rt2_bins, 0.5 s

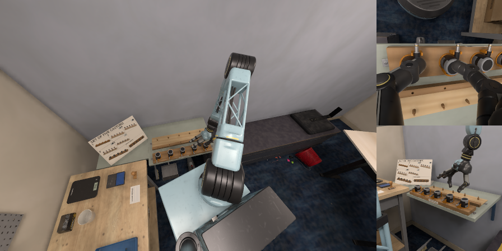R 442 -219 1023, -9 30 -95, 25 93 27, 44, tips 0 -35 176, 30 124 157, 0 32 178, -30 125 157. Base. Camera 7 168 2049, 54 -28 -79, -47 -89 0

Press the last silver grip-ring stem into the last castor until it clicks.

0 165 197 175 93 108 127 180 128 128 128 128 128 128 128 128 128 128 128 128 128 128 128
